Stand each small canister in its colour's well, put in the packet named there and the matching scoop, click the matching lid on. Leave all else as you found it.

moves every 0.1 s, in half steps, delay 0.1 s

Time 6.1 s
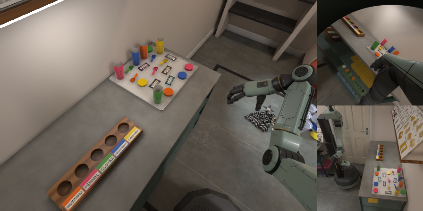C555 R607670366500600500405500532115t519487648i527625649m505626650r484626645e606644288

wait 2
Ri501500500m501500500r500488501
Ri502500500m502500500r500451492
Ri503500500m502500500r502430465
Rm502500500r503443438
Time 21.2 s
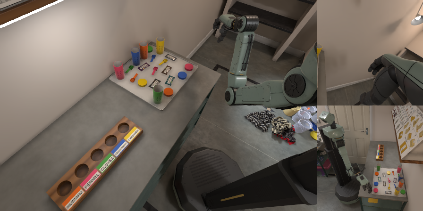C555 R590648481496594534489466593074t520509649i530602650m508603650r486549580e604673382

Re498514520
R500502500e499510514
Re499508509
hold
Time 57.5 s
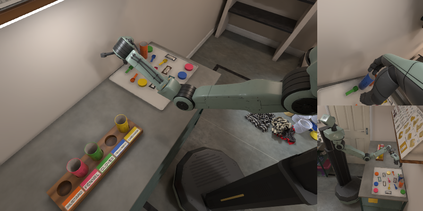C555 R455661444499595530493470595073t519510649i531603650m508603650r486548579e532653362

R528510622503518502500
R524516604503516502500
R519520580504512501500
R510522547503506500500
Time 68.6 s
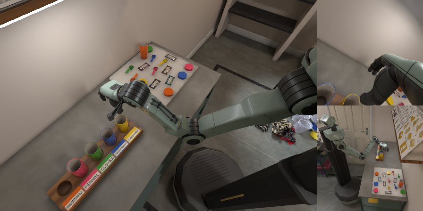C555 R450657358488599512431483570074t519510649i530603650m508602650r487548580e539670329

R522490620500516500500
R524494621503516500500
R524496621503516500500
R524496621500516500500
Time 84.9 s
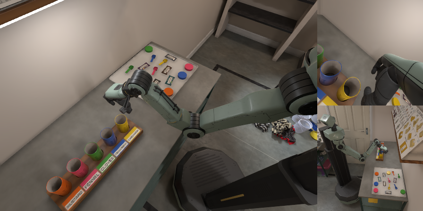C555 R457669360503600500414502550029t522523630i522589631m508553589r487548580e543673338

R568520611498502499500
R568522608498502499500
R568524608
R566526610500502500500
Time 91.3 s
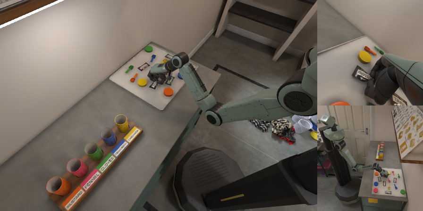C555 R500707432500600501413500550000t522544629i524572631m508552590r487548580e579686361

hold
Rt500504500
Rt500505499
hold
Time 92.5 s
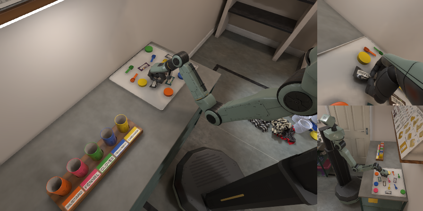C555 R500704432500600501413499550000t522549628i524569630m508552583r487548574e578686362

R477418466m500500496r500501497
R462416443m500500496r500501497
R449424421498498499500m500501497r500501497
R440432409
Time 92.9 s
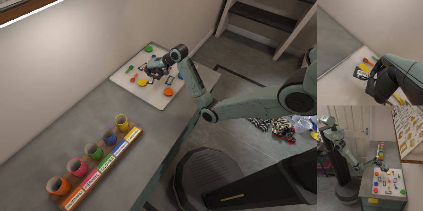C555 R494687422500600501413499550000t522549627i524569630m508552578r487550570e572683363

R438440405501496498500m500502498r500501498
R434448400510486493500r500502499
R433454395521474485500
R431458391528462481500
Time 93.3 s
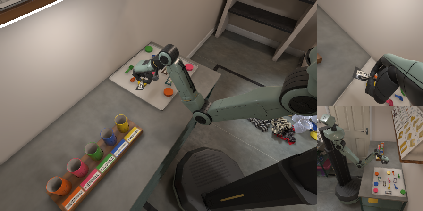C555 R479674401503600507410500543000t522549627i524570630m508554576r487552568e560679358

R432462389534456480500
R434466390539454484500
R435468389540454489500
R436468390540454492500
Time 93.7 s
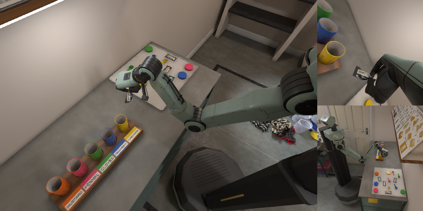C555 R465666378509593537401505512000t523549627i524570630m508554576r487552568e546674345

R438472391541452495500
R440474392540452499500
R441476393540452502500
R443476395541452508500
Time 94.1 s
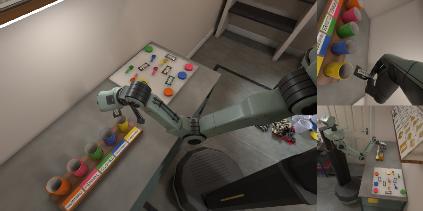C555 R450659355494576565403510478000t523549627i524570630m508554576r487552568e540671329

R445478396540452509500
R445480399538452513500
R444482400537450517500
R444484403535450520500
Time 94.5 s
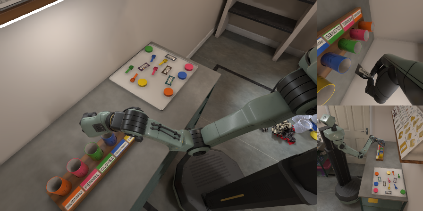C555 R436653332462552577416515448000t523549627i524570630m508554576r487552568e542672317

R445486406534450522500
R443488405528454523500
R440490405522460521500
R437492403514474515500
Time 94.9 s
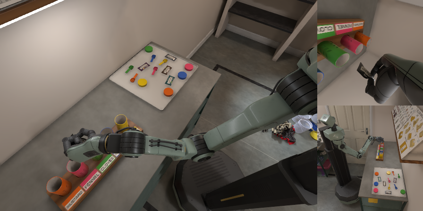C555 R421648310431526568435520426000t523549627i524570630m508554576r487552568e546674311

R433494398505488506500
R433500398500494503500
R437506403
R449516421
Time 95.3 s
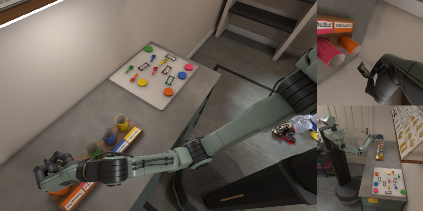C555 R407647287424519563441521422000t523549627i524570630m508554576r487552568e539666302

R462522443
R477528466
R489528487
R496518499
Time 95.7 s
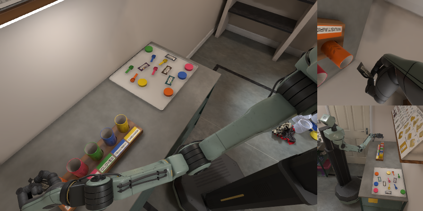C555 R399652275424518563441521422000t523549627i524570630m508554576r487552568e534658295

hold
hold
hold
hold
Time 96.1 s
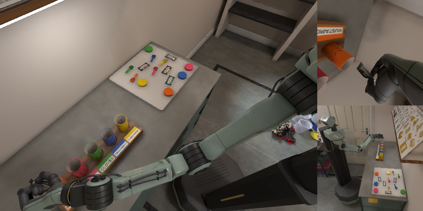C555 R399654275424519562441520422000t523549627i524570630m508554576r487552568e534658295

hold
hold
Rt500504499
hold
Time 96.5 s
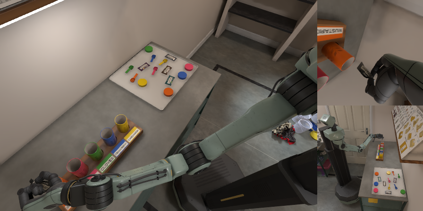C555 R399654275424519562441520422000t523549627i524570630m508554576r487552568e534658295

hold
hold
hold
hold
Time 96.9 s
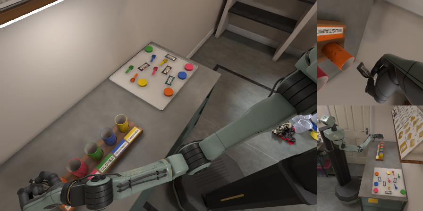C555 R399654275424519562441520422000t523550627i524570630m508554576r487552568e534658295

R499506509505500496500
R498514516511500491500
R498520520515500489500
R498526520515500489500
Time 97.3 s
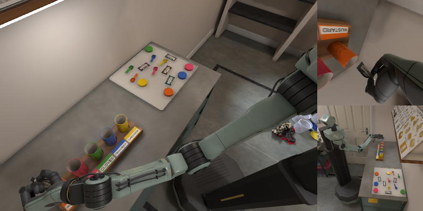C555 R399656277425518563442527423000t523550627i524570630m508554576r487552568e534658296

R497528510510500493500
R496524499
R493516490
R491508486
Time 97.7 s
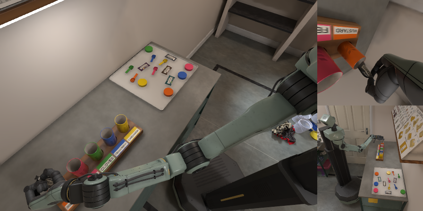C555 R398661279425518564443534425000t523550627i524570630m508554576r487552568e533657296

R494506491495500504500
R500508497487500508500
R505512506481500513500
R511516513477500518500
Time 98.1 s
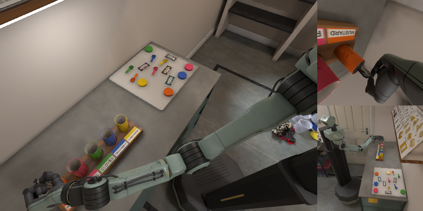C555 R397663277425519563442527423000t523550627i524570630m508554576r487552568e533657296

R517528515476500520500
R519534511477500518500
R514530508485500514500
R508520503493500507500
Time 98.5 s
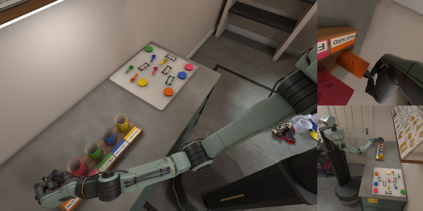C555 R400669280423520560440505420000t522550627i524570630m508554576r487552568e540666300

R504510501
hold
hold
hold
R500500500t500498500i500500499m500499503r500498502
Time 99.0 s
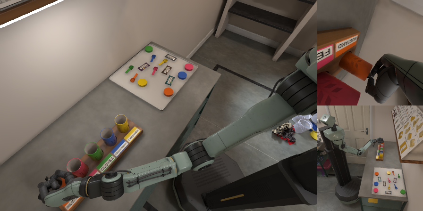C555 R401671280422519560439503420000t522550627i524570630m508554576r487552568e542668301

Rt500486503i499509500m500498509r500497507
Rt500479502i498514500m500499508r500499508
Rt500481501i498513500m500500507r500499507
Rt500490500i499507500m500500506r500499506
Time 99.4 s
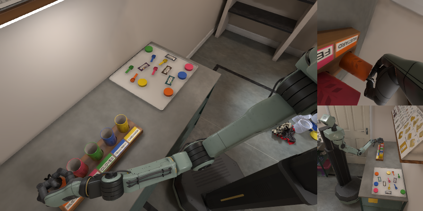C555 R400671280422519560439503420009t522537629i523578630m508552583r487549574e542668301

R500500500499500502500t500497499m500500505
hold
hold
hold
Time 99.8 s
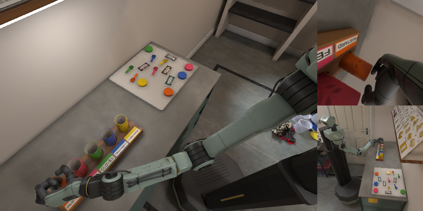C555 R400671280422519560439502420022t522527629i522585630m508552589r487548580e542668301

hold
hold
hold
hold
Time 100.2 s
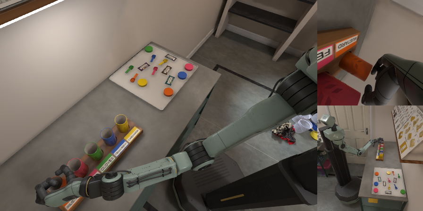C555 R400671280422519560439502420022t522528628i522585630m508552590r487549580e542668301

hold
R503486502t500498500i500502500
R507472510498502499500t500496500i500504500
R524460532495506494500t500496500
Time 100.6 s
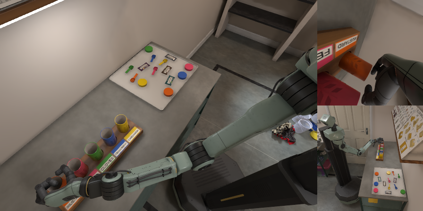C555 R401671280422519560439502420022t522527628i522585630m508552590r487549580e542668301

R542456558489512487500
R559462582486520482500
R570472595481524479500
R573482600478526479500
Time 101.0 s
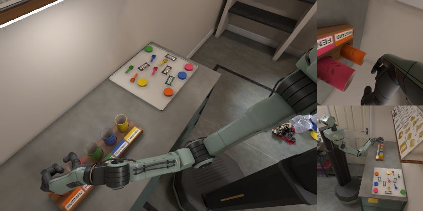C555 R410662292429530564433502426028t522523628i522589630m508552590r487549580e545672305

R572488602478526479500
R573496604476528478500
R573498604475528480500
R573502604474528481500
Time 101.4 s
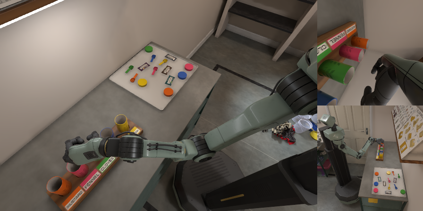C555 R427660314447551568421501439028t522523628i522589630m508552590r487549580e547676312

R574506606474528481500
R574508606475526484500
R574508606473526486500
R573510607471528486500
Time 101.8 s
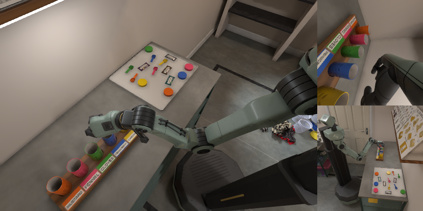C555 R444662337467569564411500454028t522523628i522589630m508552590r487549580e549678322

R575514608471528486500
R575514608472526487500
R575514608471526489500
R576516607470526491500
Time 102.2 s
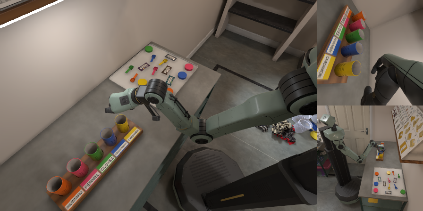C555 R461665359485584551404500471028t522523628i522589630m508552590r487549580e552680335

R577518608470526493500
R576518609469526495500
R575520608469526495500
R576522607470526498500
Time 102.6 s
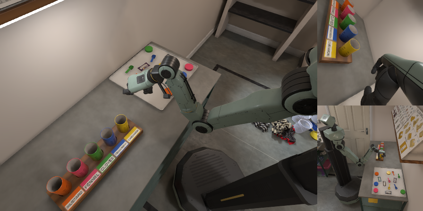C555 R478669382496595532401500490028t522523628i522589630m508552590r487549580e558681350

R577524605471524499500
R577526605470524501500
R576528607472524502500
R575534604472524504500
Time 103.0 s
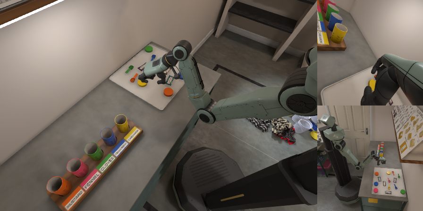C555 R496675404500600509400500509028t522523628i522589630m508552590r487549580e568681363

R575540601471524506500
R575544598471524506500
R572548594474524506500
R560550578480520508500
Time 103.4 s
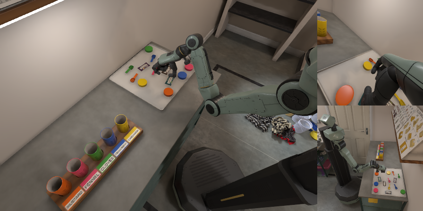C555 R512683426496599486404500526028t522523628i522589630m508552590r487549580e580681374

R545550557485516507500
R524542532490510503500
R508530513496504502500
R502516504500502500500
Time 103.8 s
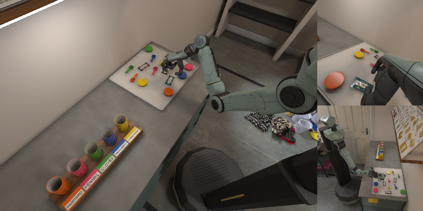C555 R522694439489596473407500538028t522523628i522589630m508552590r487549580e587681377

hold
hold
hold
hold
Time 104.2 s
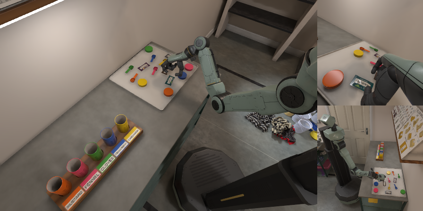C555 R523696439488596473408500539028t522523628i522589630m508552590r487549580e588681377

R498500499
R500500497
hold
hold
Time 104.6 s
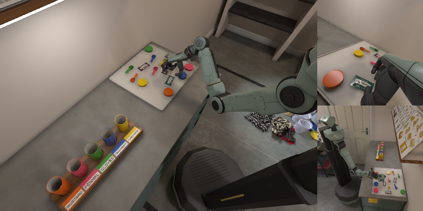C555 R522696439488596473408500539028t522523628i522589630m508552590r487549580e588682376

hold
R502512501
R503526500500502500500
R503540500
R503546500500502500500
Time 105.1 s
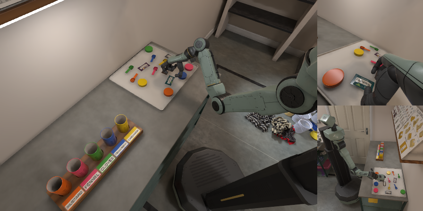C555 R523699439488596473408500539028t522523628i522589630m508552590r487549580e588682375

R501536498
R500518500
R500508500
hold
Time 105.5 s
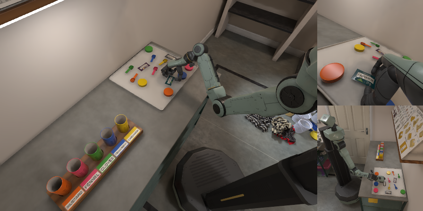C555 R523706439488596473408500540028t522523628i522589630m508552590r487549580e589684373

hold
hold
Rt500503500i500497500
Rt500504500i500495500
Rt500505500i500495500
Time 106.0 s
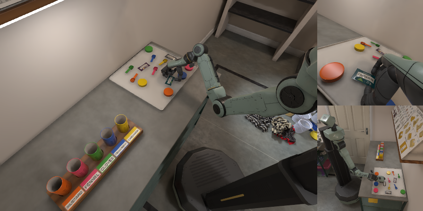C555 R523706439488596473408500540026t522525628i522588630m508552590r487549580e589684372

Rt500504500i500495500
Rt500503500i501495500
Rt500502500i501495500
Rt500503500i501495500
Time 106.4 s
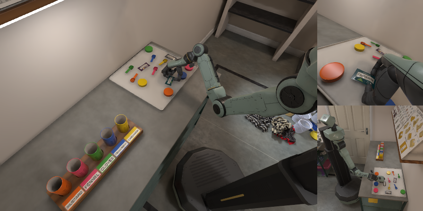C555 R523706439488596473408500540018t522529629i523581631m508552590r487549580e589684372

Rt500503500i500495500
Rt500504500i500495500
Rt500504500i500495500
Rt500504500i501495500
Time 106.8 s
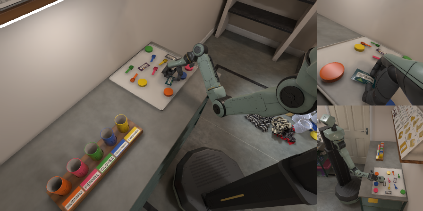C555 R523706439488596473408500540013t522532629i523576631m508552590r487549580e589684372

Rt500504500i501494500
Rt500504499i501494499
Rt500504499i501494499
Rt500504499i501494499
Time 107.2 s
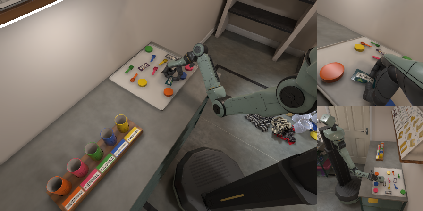C555 R523706439488596473408500540007t522535629i524571631m508552590r487549580e589684373

Rt500504500i500500499
Rt500505500
Rt500502499i500497499r500500499
Rt500503498i501493498m500500497r500500497
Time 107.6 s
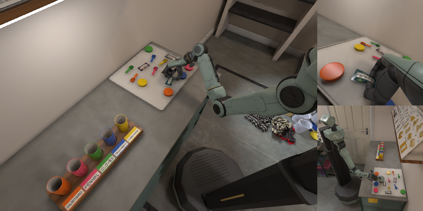C555 R523706439488596473408500540004t522538630i524571631m508552590r487549580e589684373

Rt500502498i501494498m500499496r500500496
R500490500m500500496r500500496
R500472497i500497499m500500496r500500497
R489452487504494498500t500503499m500500496r500500497
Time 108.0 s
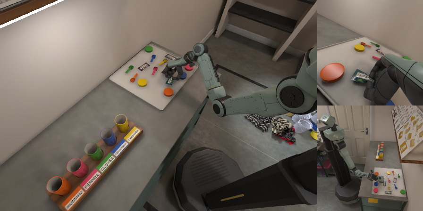C555 R523705439488596473408500540002t522539628i525567630m508552585r487549575e589684373

R475434470512486494500i500497499m500500496r500501497
R459426448523478489500t500504499i500496499m500500497r500501497
R441430425531468485500t501505499i501496499m500500497r500501497
R432440409535462486500t501506498i501495498m500500497r500501497
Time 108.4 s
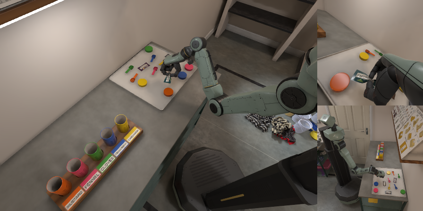C555 R517691431497599485404501528000t522540628i525565630m508552580r487550571e584682373

R429446404537460487500t501506498i501495498m500501497
R429452404537460490500i501495498r500501498
R430454402539460494500t500506498i501495498m500501498r500501498
R431456401540460497500i501495498
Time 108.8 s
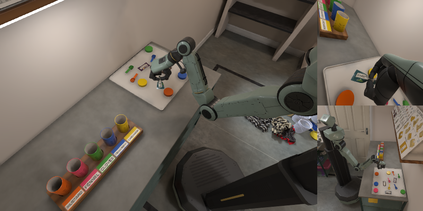C555 R501679411506599515400506499000t523542628i526563630m508553577r487551568e572682366

R431456401537458500500
R431458401538458503500t501506498i501494498
R433462402538458505500
R434464403539458508500
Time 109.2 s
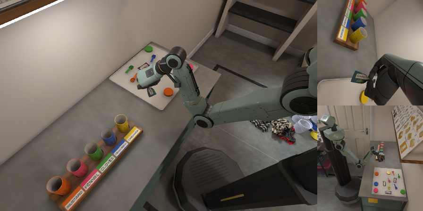C555 R485669390496589545405511470000t522543628i526563631m508554576r487551567e561681355

R436462404538458513500t500506497i500494496
R436464404535456516500
R438466405534456517500
R438468405533456519500
